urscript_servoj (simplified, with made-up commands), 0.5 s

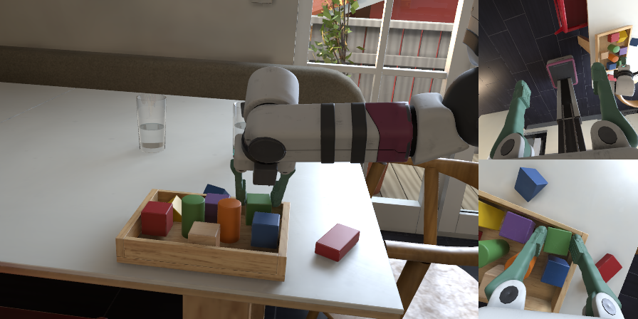R joints -6 7 90 -23 -80 -95, 312 -412 64, 7 -49 -87, -99 -14 0, 39. L joints 92 -6 29 -162 113 -149, 523 -69 437, 0 0 -100, 0 -100 0, 100. Torso joints 870. Camera 268 271 386, 11 -93 -36, -99 -13 5
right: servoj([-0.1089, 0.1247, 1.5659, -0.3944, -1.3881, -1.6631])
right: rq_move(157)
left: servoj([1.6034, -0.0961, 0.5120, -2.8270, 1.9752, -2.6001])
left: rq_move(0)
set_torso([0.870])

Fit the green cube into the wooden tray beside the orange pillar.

right: servoj([-0.0507, 0.1156, 1.4923, -0.4146, -1.4490, -1.5328])
right: rq_move(179)
left: servoj([1.5995, -0.0972, 0.5226, -2.8282, 1.9814, -2.5976])
